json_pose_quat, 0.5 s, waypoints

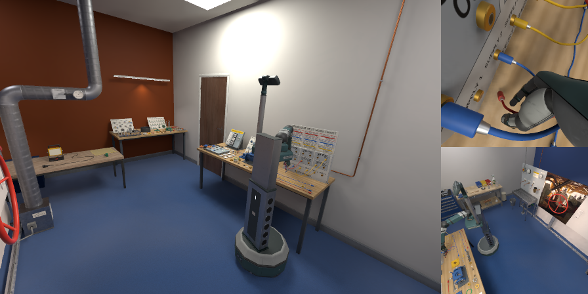R 583 359 862, 18 68 -71, 5 -72 -69, 10, tips 15 29 125, 15 64 125, 6 44 74. Base. Camera -1212 -1176 1711, 46 84 -28, 88 -47 5
{"arm": {"position": [0.583, 0.359, 0.862], "rotation": [0.371, -0.924, 0.008, -0.092], "gripper": 0.010, "thumb": [0.015, 0.029, 0.125], "index": [0.015, 0.064, 0.125], "middle": [0.006, 0.044, 0.074]}, "base": [0.000, 0.000, 0.000]}

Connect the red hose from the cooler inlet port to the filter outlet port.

{"arm": {"gripper": 0.000, "thumb": [0.015, 0.037, 0.124], "index": [0.016, 0.057, 0.125], "middle": [0.006, 0.044, 0.073]}}
